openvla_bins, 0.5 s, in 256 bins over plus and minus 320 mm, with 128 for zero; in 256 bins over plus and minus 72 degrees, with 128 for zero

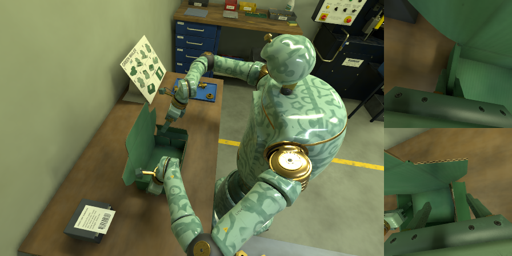R -122 -20 880, -50 66 57, 10 -61 79, 84. L -180 253 809, -48 54 69, 17 -72 68, 9. Base. Camera 1609, 7 -67 -74

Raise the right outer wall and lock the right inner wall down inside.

129 122 128 124 130 125 195 128 128 128 128 128 128 9 128 128 128
